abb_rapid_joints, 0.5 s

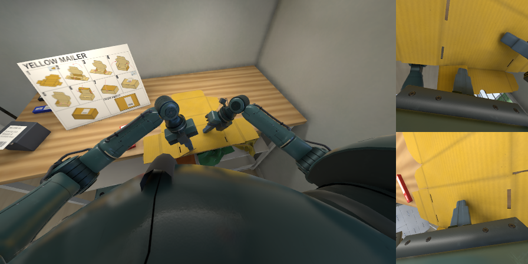R joints 25 35 -33 98 65 -74 29, 464 -135 796, 16 54 -83, 8 -84 -53, 0. L joints 47 12 -63 95 63 -94 72, 374 -44 826, -16 -27 -95, 7 -96 26, 0. Torso joints 383. Base. Head -13 54. Camera 98 -16 1302, 58 -13 -80, -22 -98 0
T_ROB_R: MoveAbsJ [24.9,34.7,-33.3,98.4,65.0,-74.5,29.4], vmax, fine, tool0;
T_ROB_R: g_MoveTo 0.0;
T_ROB_L: MoveAbsJ [47.0,11.7,-62.8,94.8,62.9,-94.4,72.2], vmax, fine, tool0;
T_ROB_L: g_MoveTo 0.0;
Set_torso [383.3];
Set_base [0.0,0.0,0.0];
Set_head [-12.5,53.7];

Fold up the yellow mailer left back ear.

T_ROB_R: MoveAbsJ [24.4,33.9,-34.2,96.6,63.8,-73.5,28.8], vmax, fine, tool0;
T_ROB_R: g_MoveTo 0.2;
T_ROB_L: MoveAbsJ [49.1,22.7,-59.5,97.1,60.7,-90.5,62.1], vmax, fine, tool0;
T_ROB_L: g_MoveTo 47.3;
Set_torso [382.0];
